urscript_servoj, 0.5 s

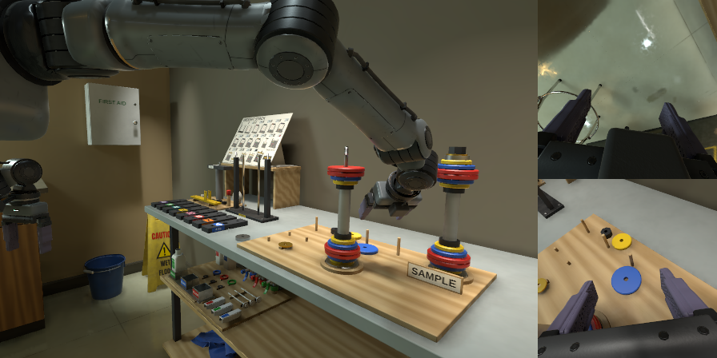R joints 100 101 -130 64 -13 41 -110, 386 -781 137, 77 14 -62, 18 -98 0, 84. L joints -21 7 -18 131 -1 -109 20, 277 160 22, 0 0 -100, 0 -100 0, 94. Torso joints 485. Base. Camera -391 -611 309, 98 15 -12, 16 -99 1
servoj([1.7403, 1.7558, -2.2663, 1.1106, -0.2236, 0.7101, -1.9265]) # right
rq_move(28) # right
servoj([-0.3675, 0.1238, -0.3196, 2.2904, -0.0139, -1.9036, 0.3553]) # left
rq_move(0) # left
set_torso([0.485])
set_base([0.000, 0.000, 0.0000])

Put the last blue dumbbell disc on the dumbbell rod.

servoj([1.4472, 1.4652, -2.4768, 0.8600, 0.4896, 0.7874, -1.3815]) # right
servoj([-0.3689, 0.1228, -0.3178, 2.2909, -0.0132, -1.9032, 0.3526]) # left
set_base([0.000, 0.000, -0.0002])
